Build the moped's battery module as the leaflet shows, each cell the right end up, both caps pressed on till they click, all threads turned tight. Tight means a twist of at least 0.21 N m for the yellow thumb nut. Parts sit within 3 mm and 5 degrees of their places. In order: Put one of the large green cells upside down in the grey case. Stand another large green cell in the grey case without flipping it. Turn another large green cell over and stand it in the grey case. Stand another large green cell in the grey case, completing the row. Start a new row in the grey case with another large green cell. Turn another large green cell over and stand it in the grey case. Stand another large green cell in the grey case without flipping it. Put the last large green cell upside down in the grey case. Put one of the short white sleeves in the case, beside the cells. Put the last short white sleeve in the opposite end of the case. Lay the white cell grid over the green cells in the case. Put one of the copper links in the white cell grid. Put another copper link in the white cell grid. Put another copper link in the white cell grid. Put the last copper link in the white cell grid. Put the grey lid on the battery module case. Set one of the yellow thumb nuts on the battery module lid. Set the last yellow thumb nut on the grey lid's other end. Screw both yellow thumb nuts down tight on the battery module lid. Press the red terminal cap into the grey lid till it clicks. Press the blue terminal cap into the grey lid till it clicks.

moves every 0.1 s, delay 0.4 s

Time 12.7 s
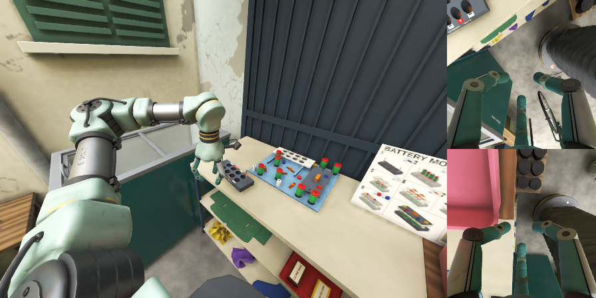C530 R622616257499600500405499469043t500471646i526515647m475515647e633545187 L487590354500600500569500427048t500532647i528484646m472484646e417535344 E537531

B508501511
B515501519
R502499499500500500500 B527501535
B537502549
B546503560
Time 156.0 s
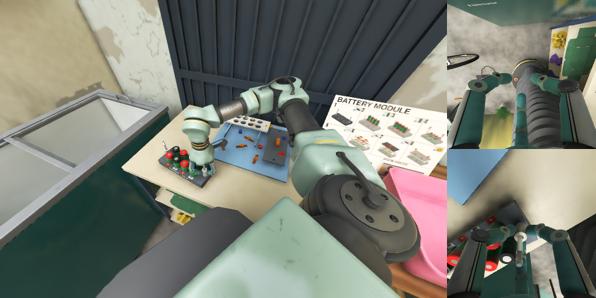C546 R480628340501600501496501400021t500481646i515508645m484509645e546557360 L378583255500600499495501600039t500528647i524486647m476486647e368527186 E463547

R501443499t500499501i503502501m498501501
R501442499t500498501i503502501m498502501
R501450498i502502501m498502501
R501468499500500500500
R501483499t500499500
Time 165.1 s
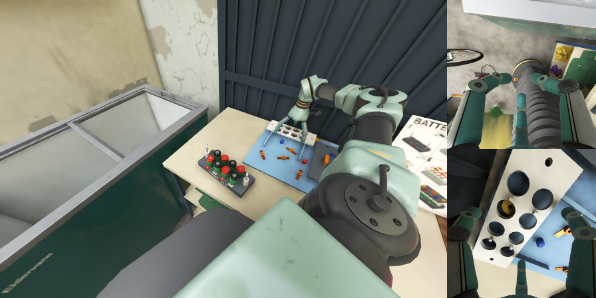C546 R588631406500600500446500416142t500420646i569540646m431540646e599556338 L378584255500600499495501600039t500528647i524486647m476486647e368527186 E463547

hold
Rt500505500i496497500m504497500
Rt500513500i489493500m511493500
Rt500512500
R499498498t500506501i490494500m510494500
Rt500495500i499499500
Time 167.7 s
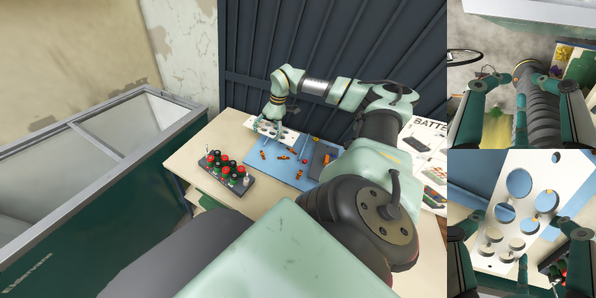C546 R548615387500600501440501420109t500428646i548532647m452532647e600553337 L378584255500600499495501600039t500528647i524486647m476486647e368527186 E463547

R450489473t500522502i496483499m503484500
R463496480500502500500t500520502i498486499m501486500
R479501488t500519502i499488500m500489500e482496510
R490501493t500517502i492493500m509493500
Rm509493500
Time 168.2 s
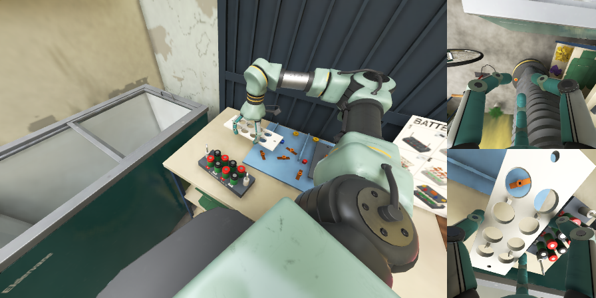C546 R524607374500600500435500424106t500427645i546529647m453530647e590549345 L378584255500600499495501600039t500528647i524486647m476486647e368527186 E463547

hold
hold
hold
hold
hold
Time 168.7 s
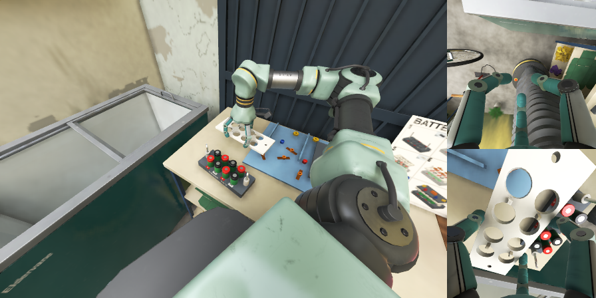C546 R517608370500600500435500424106t500428645i546531647m454531647e584547349 L378584255500600499495501600039t500528647i524486647m476486647e368527186 E463547

R501498500
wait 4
R494499490
R486499479500500501500
R474500463
R464500450
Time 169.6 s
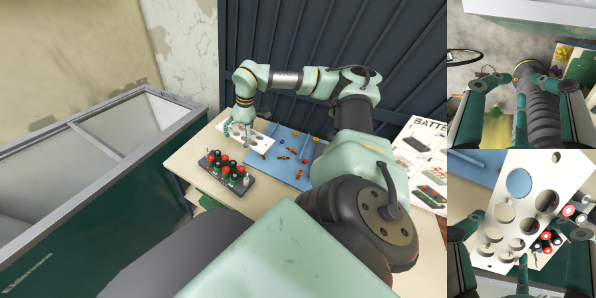C546 R517608370500600500435500424106t500428645i546531647m454531647e584547349 L378584255500600499495501600039t500528647i524486647m476486647e368527186 E463547

R458500442499500502500
R457501441
R466506452e465501514
R477513466
R489516481
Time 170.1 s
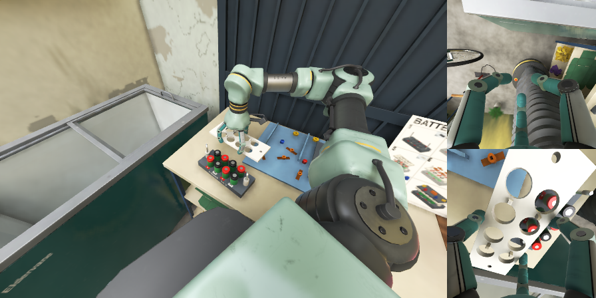C546 R509608360500600500434500424106t500428645i546531647m454531647e580547350 L378584255500600499495501600039t500528647i524486647m476486647e368527186 E463547

R496515491
R499509497
hold
R501501499
hold
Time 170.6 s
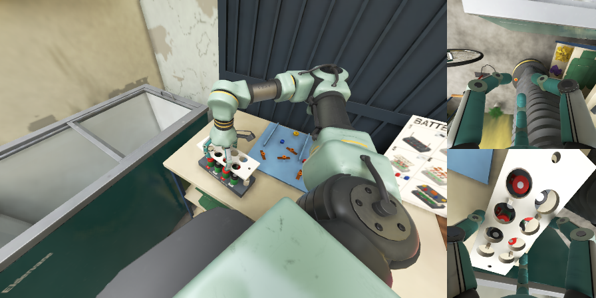C546 R498612344498600499434498425106t500428645i546531647m454531647e569548355 L378584255500600499495501600039t500528647i524486647m476486647e368527186 E463547

hold
hold
R500506499
R500514499
R500523499
R501527499
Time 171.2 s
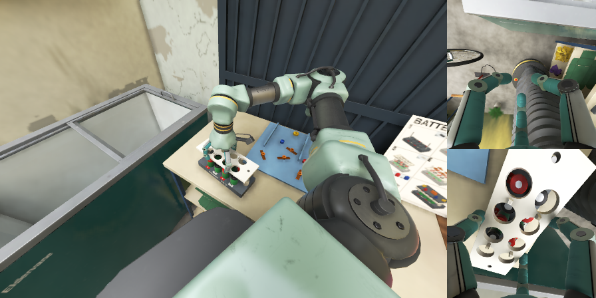C546 R498614344498600499434498425106t500428645i546531647m454531647e568550356 L378584255500600499495501600039t500528647i524486647m476486647e368527186 E463547

R501524499
R501519499
hold
R501504499
hold
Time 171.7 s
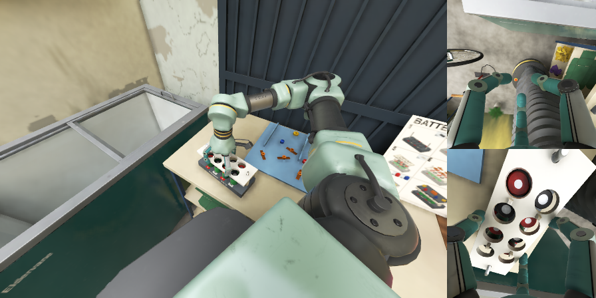C546 R497622344498600499434498425106t500428645i546531647m454531647e568553356 L378584255500600499495501600039t500528647i524486647m476486647e368527186 E463547

R501499499
hold
hold
Rt500515502i494492500m507492500
Rt500508503i501497502m499497502
Rt500500503i509502502m491501502
